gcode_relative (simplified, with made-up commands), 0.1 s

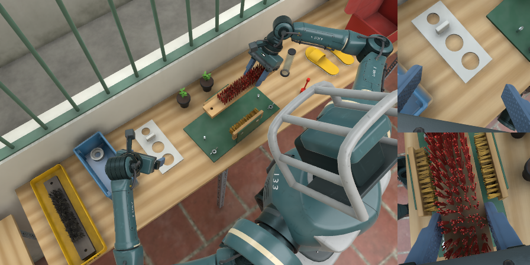R 415 -294 188, 10 49 -87, 98 -19 1, 51. L 502 175 191, 21 -46 -86, -91 -42 0, 100. Base. Camera 94 335 1166, 31 -31 -90, -77 -64 -4

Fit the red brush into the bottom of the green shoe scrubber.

T1 G91 G1 X-1.7 Y2.9 Z-14.5 A0.0 B0.0 C0.0 S42.1
T2 G91 G1 X-5.7 Y-22.7 Z-1.0 A0.0 B0.0 C-3.5 S100.4
